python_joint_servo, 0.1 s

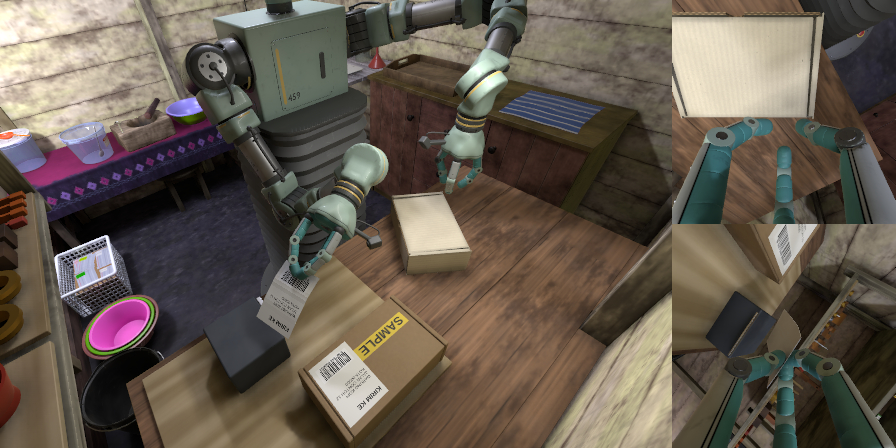R joints 26 -8 -18 112 -19 -143 100, 481 -293 1001, 26 -88 -40, 12 -38 92, 0, tips 0 -6 146, 6 5 146, -4 5 147. L joints 106 35 -119 109 122 -78 84, 465 163 954, -3 -5 -100, -100 10 3, 31, tips 0 24 147, 21 -11 146, -21 -12 146. Torso joints 396. Base. Camera 809 -439 1435, -60 42 -68, 62 78 -6
right.servo_j([0.450, -0.132, -0.314, 1.959, -0.329, -2.494, 1.751])
right.gripper.move(0.000)
right.move_thumb(0.000, -0.006, 0.146)
right.move_index(0.006, 0.005, 0.146)
right.move_middle(-0.004, 0.005, 0.147)
left.servo_j([1.856, 0.605, -2.076, 1.894, 2.125, -1.355, 1.474])
left.gripper.move(0.031)
left.move_thumb(0.000, 0.024, 0.147)
left.move_index(0.021, -0.011, 0.146)
left.move_middle(-0.021, -0.012, 0.146)
torso.move(0.396)
base.move(0.000, 0.000, 0.000)

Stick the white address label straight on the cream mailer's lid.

right.servo_j([0.443, -0.103, -0.407, 2.043, -0.192, -2.464, 1.661])
right.gripper.move(0.013)
right.move_thumb(0.000, 0.010, 0.136)
right.move_index(-0.014, -0.008, 0.132)
right.move_middle(0.016, -0.009, 0.130)
left.servo_j([1.854, 0.604, -2.077, 1.893, 2.123, -1.354, 1.474])
left.gripper.move(0.032)
left.move_index(0.021, -0.012, 0.146)
torso.move(0.397)
